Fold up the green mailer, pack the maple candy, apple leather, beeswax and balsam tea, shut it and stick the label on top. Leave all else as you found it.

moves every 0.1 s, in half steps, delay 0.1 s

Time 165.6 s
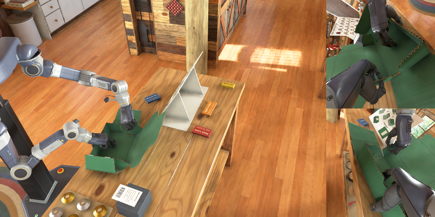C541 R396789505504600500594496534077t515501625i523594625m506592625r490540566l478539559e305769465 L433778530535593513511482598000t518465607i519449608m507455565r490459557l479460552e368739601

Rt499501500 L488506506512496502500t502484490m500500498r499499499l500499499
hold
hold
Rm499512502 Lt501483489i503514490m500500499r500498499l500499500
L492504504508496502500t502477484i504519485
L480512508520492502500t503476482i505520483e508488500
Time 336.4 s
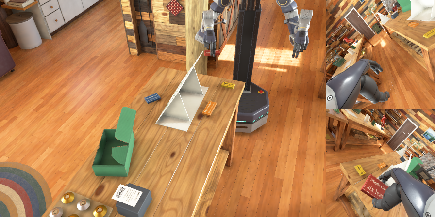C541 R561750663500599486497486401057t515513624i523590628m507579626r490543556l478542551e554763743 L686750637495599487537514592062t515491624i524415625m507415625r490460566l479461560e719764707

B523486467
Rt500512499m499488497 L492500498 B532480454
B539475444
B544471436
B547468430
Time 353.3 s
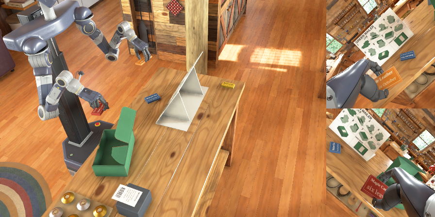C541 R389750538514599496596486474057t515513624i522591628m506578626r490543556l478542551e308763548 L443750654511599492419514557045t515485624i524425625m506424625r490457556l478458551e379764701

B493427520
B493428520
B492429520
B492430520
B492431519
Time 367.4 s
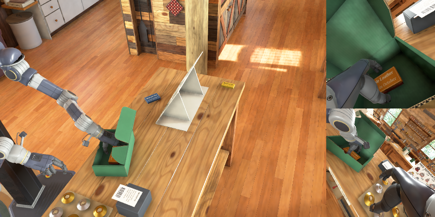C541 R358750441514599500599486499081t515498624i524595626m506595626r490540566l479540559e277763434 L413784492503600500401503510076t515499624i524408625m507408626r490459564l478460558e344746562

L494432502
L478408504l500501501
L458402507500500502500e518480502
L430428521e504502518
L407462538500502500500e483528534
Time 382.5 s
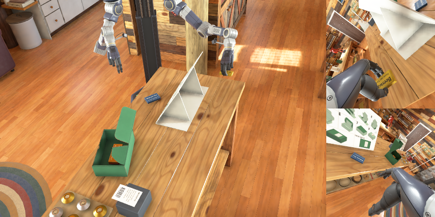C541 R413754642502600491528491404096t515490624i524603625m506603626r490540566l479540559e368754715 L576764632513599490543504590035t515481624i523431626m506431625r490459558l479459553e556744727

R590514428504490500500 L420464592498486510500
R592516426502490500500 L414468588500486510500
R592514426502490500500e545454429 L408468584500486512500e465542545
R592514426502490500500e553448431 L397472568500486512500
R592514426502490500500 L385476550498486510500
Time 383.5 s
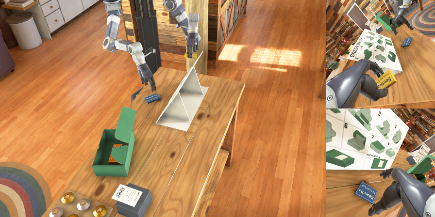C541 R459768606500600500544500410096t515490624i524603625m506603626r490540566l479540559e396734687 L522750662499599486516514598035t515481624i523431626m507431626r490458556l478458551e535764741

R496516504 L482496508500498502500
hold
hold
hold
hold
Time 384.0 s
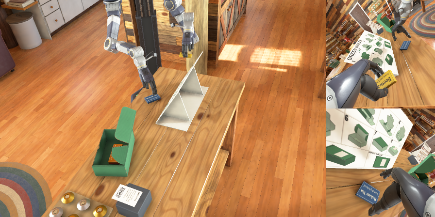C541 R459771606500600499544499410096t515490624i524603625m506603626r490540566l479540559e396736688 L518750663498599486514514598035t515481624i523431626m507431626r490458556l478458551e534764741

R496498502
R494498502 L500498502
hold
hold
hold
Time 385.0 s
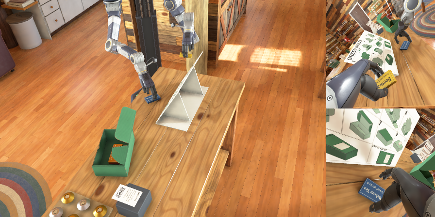C541 R459784606500600499544499410084t515498625i524596626m506598626r490540566l479540559e397739690 L518750663498599486514514598035t515481624i523431626m507431626r490458556l478458551e534764741

R500528502t500503500i500497500m500496500
R500518502t500503500i500497500m500496500
R498510502t500503500i500497500m500495500
R498504502t500503500i500497500m500495500e496496496
Rt500503500i500497500m500495500
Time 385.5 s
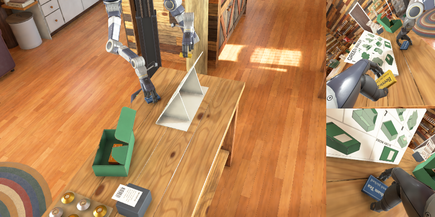C541 R459789606501600499544499410073t515503625i524591626m506591626r490540566l479540559e397741691 L518750663498599486514514598035t515481624i523431626m507431626r490458556l478458551e535764741

Ri500497500m500495500
Rt500503500i500497500m500495500
Ri500497500m500495500
Rt500503500i500497500m501495500
Rt500503500i500497500m501495500
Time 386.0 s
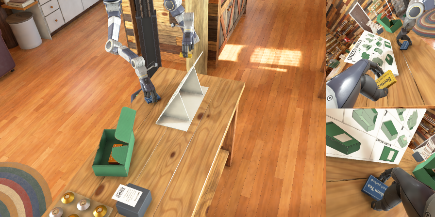C541 R459789605501600499544499410063t515506625i524586626m506584626r490540566l479540559e397740691 L518750663498599486514514598035t515481624i523431626m507431626r490458556l478458551e535764740

Ri500497500m500495500
Rt500503500i500497500m500495500
Rt500503500i500496500m500494500
Rt500503500i500496500m500494500
Rt500498500i500496500m500500499
Ri500495499
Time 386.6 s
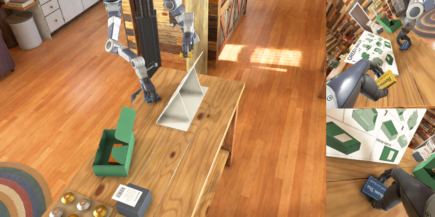C541 R459789605501600499544499410055t515509625i523580626m506577626r490540566l479540559e397740691 L518750663498599486514514598035t515481624i523431626m507431626r490458556l478458551e535764740

Ri500495500
Ri500495500
Rt500502500i500499500m500499500
Rt500508500i500498500m500497500r500500499l500500499
Rt501514499i500496499m500494499r500500497l500500497
Rt501515499i499494499m500494499
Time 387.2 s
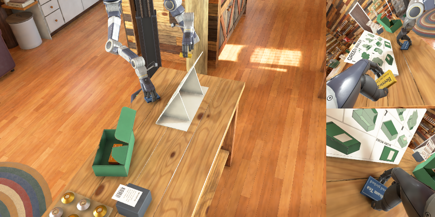C541 R459789606501600499544499410053t515508625i524576626m506577625r490540565l479540559e397740691 L518750663498599486514514598035t515481624i523431626m507431625r490458556l478458551e535764740

Rt501515498i499491498m500492498r500500497
Ri499490498m499491498r500500497l501501498
R498492502l501501498
R498464502t501515499r500500497l501501498
R498432504t501516499m500493499r500500497l500500498
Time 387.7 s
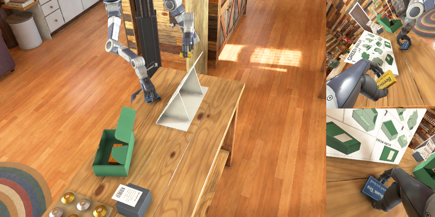C541 R459788606500600499544499410051t515509624i524575625m506575625r490540561l479541555e397740690 L518750663498599486514514598035t515481624i523431626m507431625r490458556l478458551e535764740

R490408512
R474400521500502500500r500501498l500500498
R445422543498506500500
R421450564496508498500e429532537
R408468574496510498500i499492499r499501499l500501499
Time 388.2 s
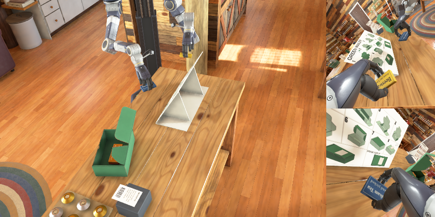C541 R450766612501600497541497409051t515509624i524575625m506575625r490541558l479541552e385741693 L519750663498599486514514598035t515481624i523431626m507431626r490458556l478458551e535764741

R406474576496510498500
R408478578498510498500
R408478578498510500500r500501499 Lt502485497i500508497m499507498r500499500
R408478578498510500500e459534569
R406478576498510500500e463530571
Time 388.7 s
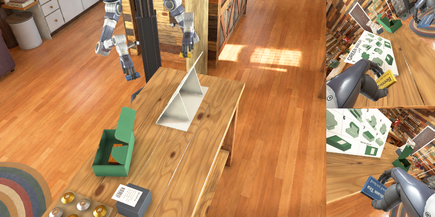C541 R425759632503600492532492406051t515509624i523575625m506575625r490542556l478542551e371753712 L518750663498599486514514598035t515482624i524432625m506431626r490458556l478458551e534764741

R406476576498508500500
R408476578496508500500
R408476578496510498500
R410478574498510498500
R427482560498508500500
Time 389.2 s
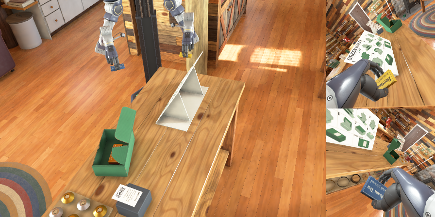C541 R400752652503599487523487404051t515509624i523575625m506575625r490542556l478542551e367762732 L518750663498599486514514598035t515482624i524432625m506431626r490457556l478458551e534764741

R449488543
R474494523500502500500
hold
hold
hold
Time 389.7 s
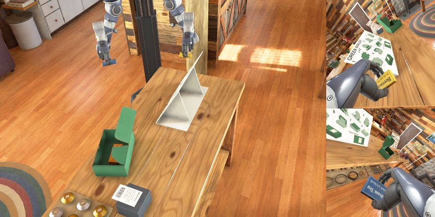C541 R390750659503599486520485403051t515509624i523575625m506575625r490542556l478542551e368763737 L518750663498599486514514598035t515482624i524432625m506431626r490457556l478458551e534764741

hold
hold
hold
L502500504
Lt500484497
L500498502
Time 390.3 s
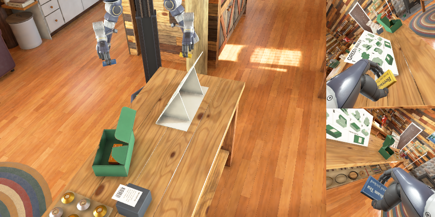C541 R390750659503599486520486403051t515509624i523575625m506575625r490542556l478542551e368763737 L519750663498599486514514598035t515482624i524432625m506431626r490457556l478458551e534764741

hold
Rt500516499m500493498r500501499
B501498501
B502495503
B502492505
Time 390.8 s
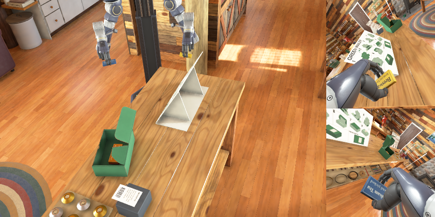C541 R390750659503599486520486403051t515509624i523575625m506575625r490543556l478542551e367763736 L518750663498599486514514598035t514482624i524432625m506431626r490457556l478458551e534764741

R498500502 B503488507
B505484508
B506481510
B507478513
B508475515
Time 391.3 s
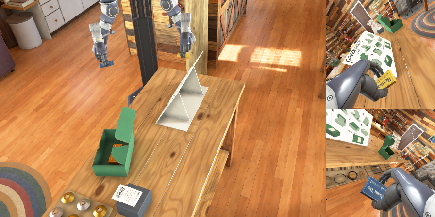C541 R385750653504599486524486404051t515509624i523575625m506575625r490543556l478542551e359763730 L513750662498599486511514598035t514482624i524432625m506431626r490457556l478458551e526764741

B509472516
B510469518
B511465520
B512462522
B513460523
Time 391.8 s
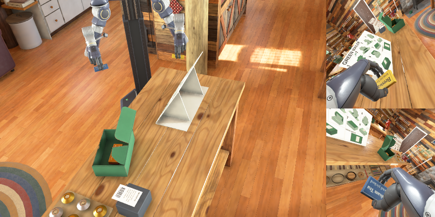C541 R376750643504599486531486406051t515509624i523575625m506575625r490543556l478542551e345763717 L503750661499599486503514599035t514482624i524432625m506431626r490457556l478458551e510764740

B514457525
B515454527
Lt502484498 B516452528
B516449529
B517447531
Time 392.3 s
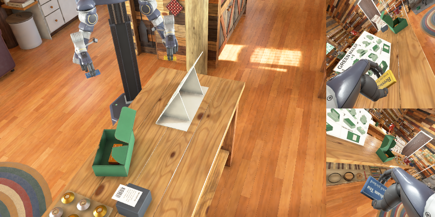C541 R365750626506599487540486410051t515509624i523575625m506575625r490543556l478542551e326763697 L489750657501599486493514599035t515482625i524432625m506431626r490457556l478458551e488764736

B518445533
B519442533
B520440534
B521439536
B521437537
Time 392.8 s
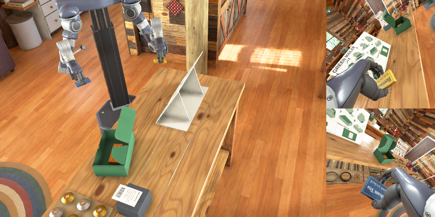C541 R353750603508599488552486416051t515509624i523575625m506575625r490543556l478542551e306763668 L473750650503599486480514597035t515482625i524432625m506431626r490457556l478458551e461764729

B521435537
B522434538
B523433539
B523432540
B524431540
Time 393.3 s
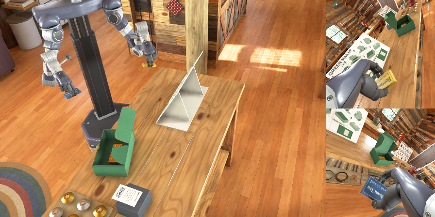C541 R344750576509599489564486424051t515509624i523575625m506575625r490543556l478542551e287763633 L455750640505599487466514593035t515482625i524432625m506431626r490457556l478458551e432764716

B524430541
B524430541
B524430541
B524429542
B524428542
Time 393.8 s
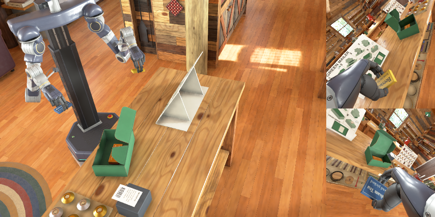C541 R339750546511599491575486435051t515509624i523575625m506575625r490543556l478542551e273763593 L438750627507599488452514586035t515482625i524432625m506431626r490457556l478458551e403764698

B524429541
B524429541
B524429541
L500500502 B524430541
B524431541
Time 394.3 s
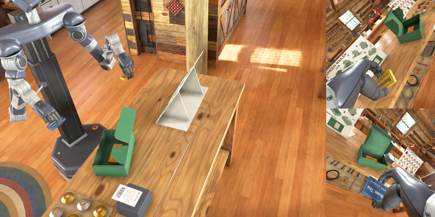C541 R338750515512599493584486448051t515509624i523575625m506575625r490543556l478542551e266763551 L423750610509599489439514578035t515482625i524432625m506431626r490457556l478458551e377764675

B523431540
B523432539
B522434538
B522435538
B521437537
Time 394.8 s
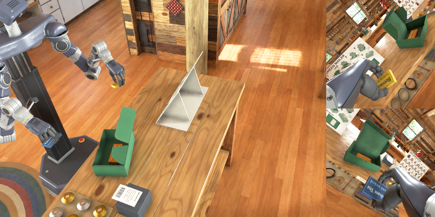C541 R342750486513599495591486461051t515509624i523575625m506575625r490543556l478542551e265763511 L412750593510599490428514568035t515482625i524432625m506431626r490457556l478458551e357764650

B521438536
B520440535
B519442534
B519444533
Rt502516499m500492497 B518446531
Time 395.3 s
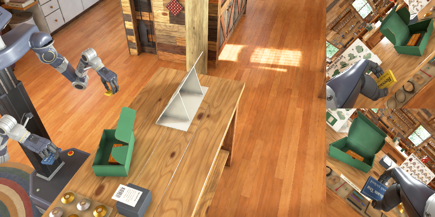C541 R349750461514599496595486474051t515509624i523575625m506575625r490543556l478542551e270763476 L404750576512599492419514557035t515482625i524432625m506431626r490457556l478458551e342764626

B517448530
B516451529
B515453527
B514456525
B513459524
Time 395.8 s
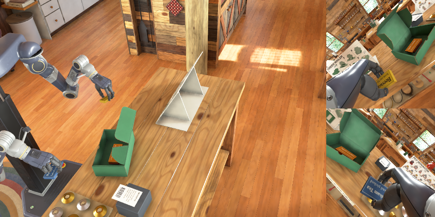C541 R357750441514599498598486484050t516509624i523574625m507574624r490543556l478542551e277763448 L399750562512599493414514548035t515482625i524432625m506431626r490457556l478458551e332764605

B513461523
B512464521
B510468519
B509471517
Rt500517499i500492499 B508473515
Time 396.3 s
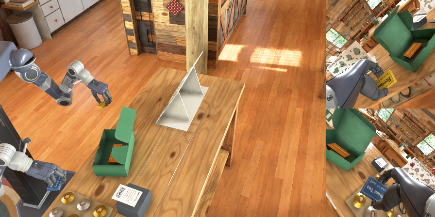C541 R365750428514599499599486492050t516509624i523574625m507574624r490543556l478542551e284763428 L397750552513599494410514541035t515482625i524432625m506431626r490457556l478458551e327764589

B507477513
B506480511
B505484509
B504487508
B503490506
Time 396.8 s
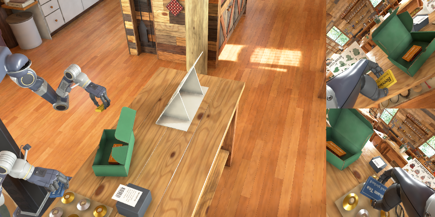C541 R369750421514599500599486496050t515509624i524574625m507574624r490543556l478542551e288763418 L396750546513599495408514538035t515482625i524432625m506431626r490457556l478458551e324764581

B502494504
B501497501
hold
hold
L497506468504494500500
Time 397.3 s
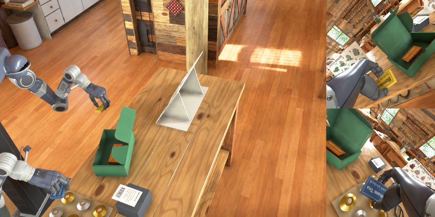C541 R369750420514599500599486497050t515509624i524574625m507574624r490543556l478542551e288763416 L396750545513599495408514537035t515482625i524432625m506431626r490457556l478458551e324764579

L495514434508490502500
L496518406510486504500
L496520390512482504500
L494524384512482504500t501484497i498508499m501507498
L494524386512482502500e577472450
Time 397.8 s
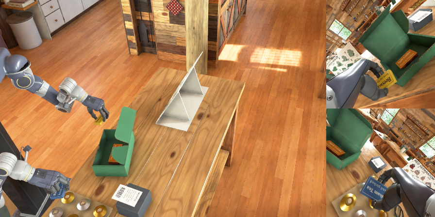C541 R369750420514599500599486497050t515509624i524574625m507574624r490543556l478542551e288763416 L395756520509599506403507525035t515482625i524432625m506431626r490457556l478458551e337761571

L494522386512480502500e577466436
L494522390512482504500e568464421
L496518410508486502500e547470429
L495512436506490502500
L495506468
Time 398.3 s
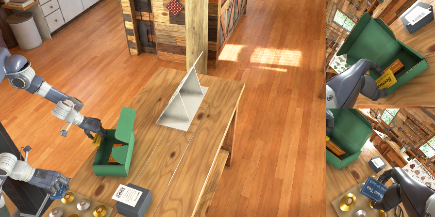C541 R369750420514599500599486497050t515509624i524574625m507574624r490543556l478542551e288763416 L395761494504598517401502510035t515482625i523432626m507431626r490457556l478458551e353753553

L498500492
hold
hold
hold
hold
hold
